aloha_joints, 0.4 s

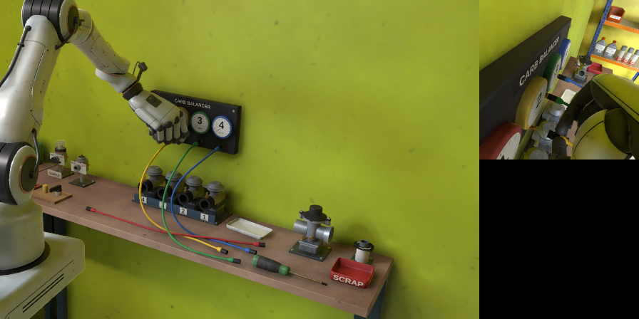R joints -8 35 84 -69 76 118, 759 -68 215, 37 -7 -93, -19 -98 0, 0, tips 23 53 154, 26 78 157, 9 64 89, -15 61 79, -31 60 72. Torso joints 576. Base. Camera -766 -673 724, 92 23 -32, 27 -96 7
[-0.139, 0.612, 1.461, -1.206, 1.325, 2.063, 0.00, 0.023, 0.053, 0.154, 0.026, 0.078, 0.157, 0.009, 0.064, 0.089, -0.015, 0.061, 0.079, -0.031, 0.060, 0.072, 0.576, 0.000, 0.000, 0.000]

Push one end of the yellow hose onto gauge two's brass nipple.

[-0.136, 0.625, 1.440, -1.209, 1.322, 2.058, 0.00, 0.028, 0.075, 0.142, 0.031, 0.055, 0.141, 0.009, 0.064, 0.089, -0.015, 0.062, 0.079, -0.030, 0.059, 0.072, 0.576, 0.000, 0.000, 0.000]
